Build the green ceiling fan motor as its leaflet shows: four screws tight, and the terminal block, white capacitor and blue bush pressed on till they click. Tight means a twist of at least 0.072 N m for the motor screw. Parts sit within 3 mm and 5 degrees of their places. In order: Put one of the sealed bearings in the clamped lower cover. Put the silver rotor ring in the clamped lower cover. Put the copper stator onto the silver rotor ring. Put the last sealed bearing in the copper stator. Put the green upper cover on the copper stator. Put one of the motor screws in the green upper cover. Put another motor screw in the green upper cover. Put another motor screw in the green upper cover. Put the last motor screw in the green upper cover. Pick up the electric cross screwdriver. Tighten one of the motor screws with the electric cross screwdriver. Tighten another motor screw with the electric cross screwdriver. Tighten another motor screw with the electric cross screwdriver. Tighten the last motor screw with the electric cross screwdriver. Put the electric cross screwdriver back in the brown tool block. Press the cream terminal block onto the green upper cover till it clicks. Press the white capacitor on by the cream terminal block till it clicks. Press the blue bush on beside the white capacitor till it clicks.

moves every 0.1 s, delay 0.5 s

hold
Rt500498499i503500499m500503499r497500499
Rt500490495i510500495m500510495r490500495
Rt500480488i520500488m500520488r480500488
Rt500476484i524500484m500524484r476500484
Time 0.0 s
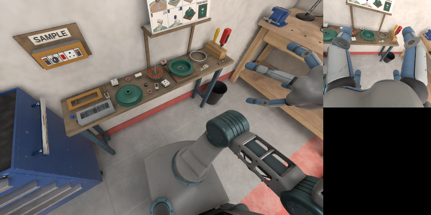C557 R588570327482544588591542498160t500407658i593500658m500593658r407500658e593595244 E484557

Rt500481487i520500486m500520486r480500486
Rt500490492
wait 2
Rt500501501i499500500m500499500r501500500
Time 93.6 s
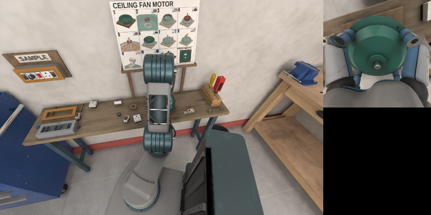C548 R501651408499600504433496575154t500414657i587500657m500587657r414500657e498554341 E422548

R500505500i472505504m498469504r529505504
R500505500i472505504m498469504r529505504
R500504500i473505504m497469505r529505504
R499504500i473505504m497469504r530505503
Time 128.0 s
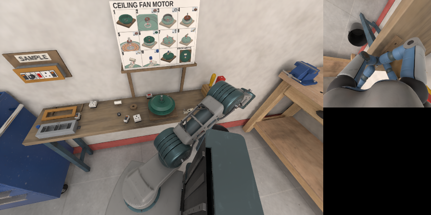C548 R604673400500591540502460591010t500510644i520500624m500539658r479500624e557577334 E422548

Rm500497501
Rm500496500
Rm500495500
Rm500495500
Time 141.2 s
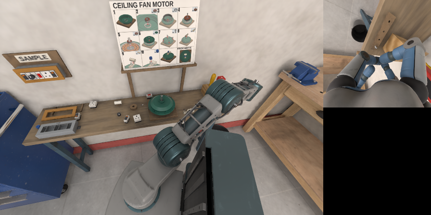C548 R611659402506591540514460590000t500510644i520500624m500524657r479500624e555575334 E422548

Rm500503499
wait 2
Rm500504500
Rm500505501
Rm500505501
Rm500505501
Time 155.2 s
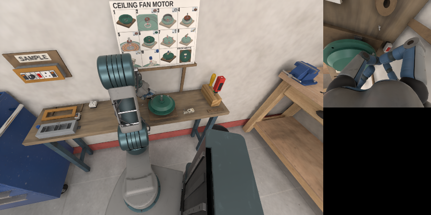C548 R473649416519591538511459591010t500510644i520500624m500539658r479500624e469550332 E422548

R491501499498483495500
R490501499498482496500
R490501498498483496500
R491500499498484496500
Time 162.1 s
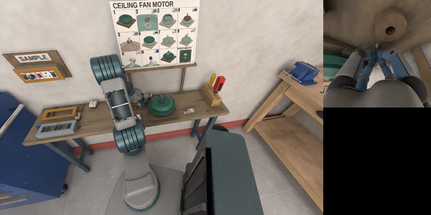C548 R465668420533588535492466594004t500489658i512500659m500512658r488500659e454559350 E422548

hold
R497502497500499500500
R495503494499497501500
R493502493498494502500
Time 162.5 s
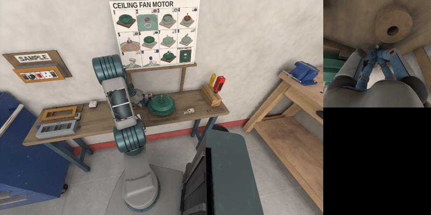C548 R466670421533588535491466594004t500489658i512500659m500512658r488500659e454560352 E422548

R495500493498492502500i497500498
R496500492496489503500
R496500491495487503500i498500499
R498500490495488503500
R499500490495490503500
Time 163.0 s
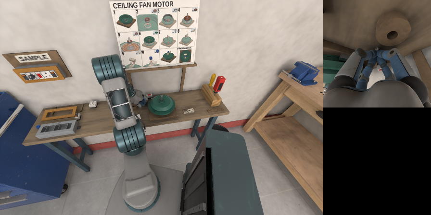C548 R465670419531588535489467594004t500489658i511500658m500512658r488500659e454560351 E422548

R500500489495492503500i497500499
R501500489495494503500
R500500489495499503500i497500499
R500500491496504503500
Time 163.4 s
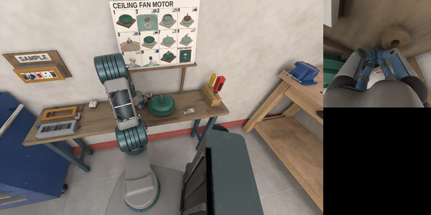C548 R462670416523591535475471592004t500489658i511500658m500512658r488500659e457557348 E422548

R500500490496509502500i498500499
R499500490496511502500i499500499
R498500489496512502500
R498500490496513503500
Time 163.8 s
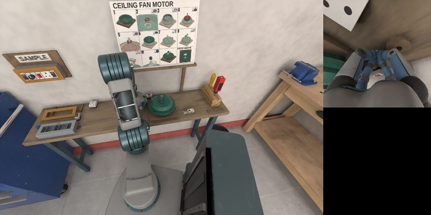C548 R462670411515594530467476591004t500489658i510500658m500512658r488500659e462555346 E422548

R497500491497515502500
R495500493498517502500
R494500493499518502500
R494500493499519502500
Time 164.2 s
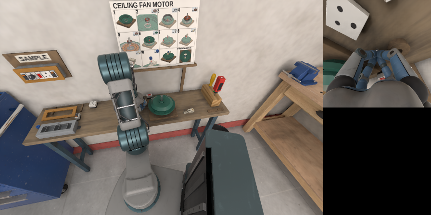C548 R462670407515596523479480596004t500489658i511500658m500512658r488500659e463555345 E422548

R494500494498519502500
R493500494498519502500
R492500495499517501500
R491500495499515501500
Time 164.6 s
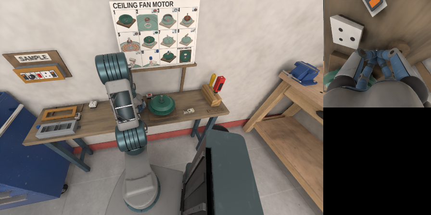C548 R461671403516597516502484599004t500489658i511500658m500512658r488500659e461555345 E422548

R490500496499513501500
R492500497500511500500e497502502
R494500499500507500500
R497500499500504500500
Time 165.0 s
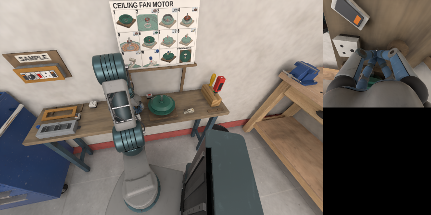C548 R458671400517598509529486595004t500489658i511500658m500512658r488500659e458555345 E422548

R498500499500502500500
hold
hold
hold
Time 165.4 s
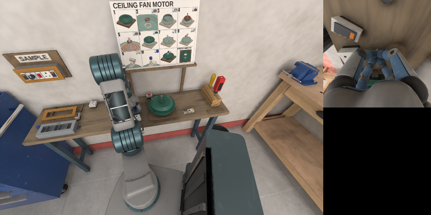C548 R454670399518598506546487588004t500489658i511500658m500512658r488500659e456556346 E422548

R500500500500501501500
R495500499500504501500
R490501497500507500500
R486501496500508500500
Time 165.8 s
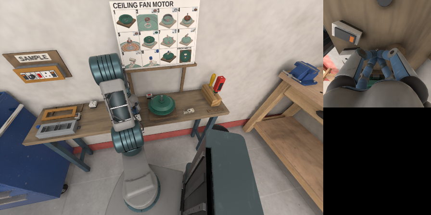C548 R453670399518598505548487587004t500489658i511500658m500512658r488500659e455556346 E422548

R485500496500509500500
R485500497500510501500
R485501498500509500500
R486501500500508500500
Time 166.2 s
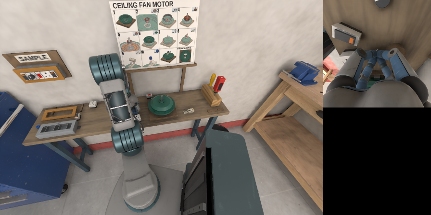C548 R452670398517598504551487585004t500489658i511500658m500512658r488500659e455556346 E422548

R486500503500507500500
R486500505500505500500
R486500507500504500500
R486500508500504501500
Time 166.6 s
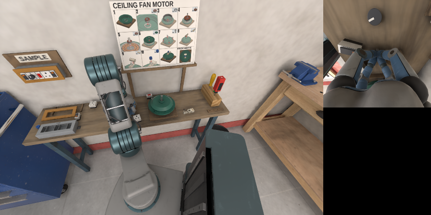C548 R446671397517598502562487577004t500489658i511500658m500512658r488500659e451557346 E422548

R487500507500504500500
R487500508500503500500
R487501507500503500500
R486500507
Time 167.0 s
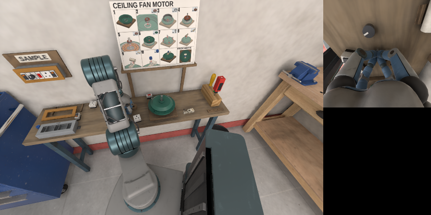C548 R440671398518598500569487571004t500489658i511500658m500512658r488500659e447559347 E422548

R486500505500500500500
R485500502500496500500
R485500500500494500500
R485500499500492500500
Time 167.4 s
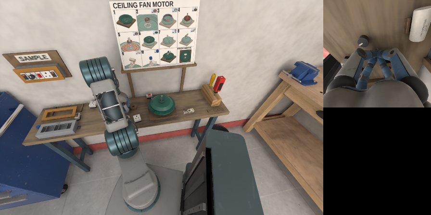C548 R435671401518598499573488567004t500489658i511500658m500512658r488500659e444561349 E422548

R485500499500492500500
R485500499500492500500
R485500498500492500500
R485500498500493500500
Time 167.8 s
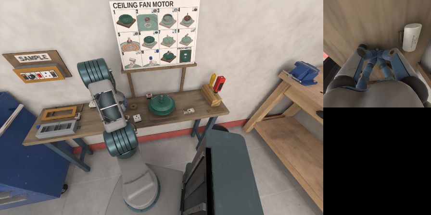C548 R429671403518598499571488569004t500489658i511500658m500512658r488500659e440563351 E422548

R486500498501494501500
R486500498501496501500
R486500497500497500500
R487500497
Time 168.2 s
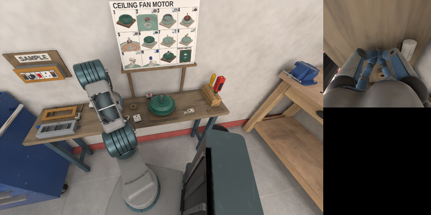C548 R422671403518598501563488577004t500489658i511500658m500512658r488500659e437564350 E422548

R489500497500498500500
R489500498500498500500
R488500498500498500500
R489500498500498500500
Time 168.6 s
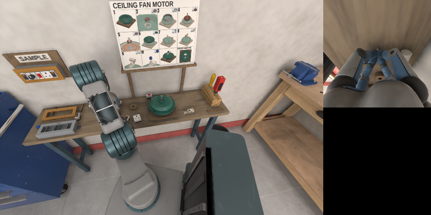C548 R416671402517599503557488581004t500489658i511500658m500512658r488500659e434564349 E422548

R491498498500498500500
R496493499
R500486500
R503480500
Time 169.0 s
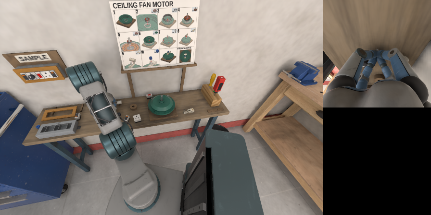C548 R411671401517598503555488583004t500489658i511500658m500512658r488500659e431565348 E422548

R503477501
R502481500
R502487500
R501494500
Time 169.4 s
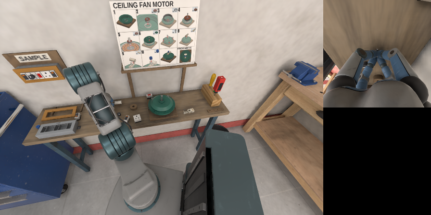C548 R409669400517598504553488584004t500489658i511500658m500512658r488500659e430566347 E422548

hold
hold
hold
hold
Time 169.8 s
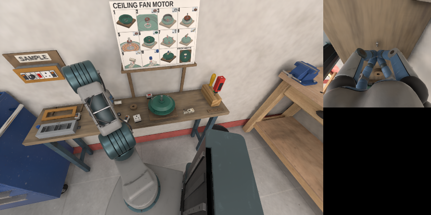C548 R410661400517598504553488584004t500489658i512500658m500512658r488500659e432563344 E422548

Re495500496
Re489501493
R499499500e487502491
R499499500e488503492
Re488504492
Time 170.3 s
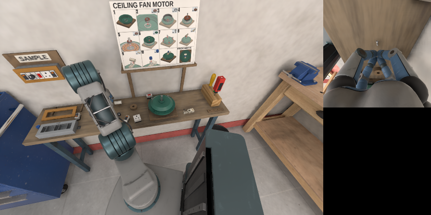C548 R410660400517598504553488584004t500489658i512500658m500512658r488500659e432562344 E422548

Re488505491
Re489507491
Re490508491
Re490509491
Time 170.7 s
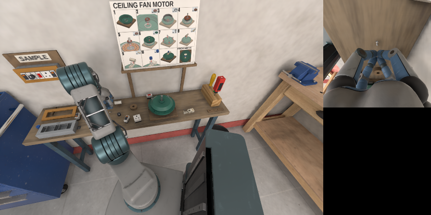C548 R410659400517598504553488584004t500489658i512500658m500512658r488500659e429563342 E422548

Re491510492
Re492511492
Re492513492
Re492514492
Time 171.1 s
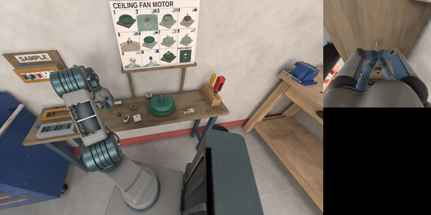C548 R410660400517598504553488584004t500489658i512500658m500512658r488500659e424565339 E422548

Re493515493
Re494516494
Re494518495
Re494519495
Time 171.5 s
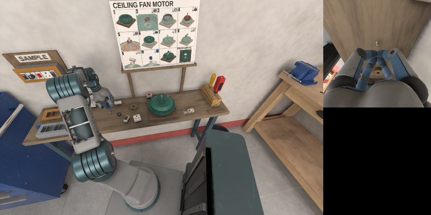C548 R410659400517598503553488584004t500489658i512500658m500512658r488500659e421569335 E422548

Re495517495
R500501500500504500500
R500501500501509501500
R500501500501515502500
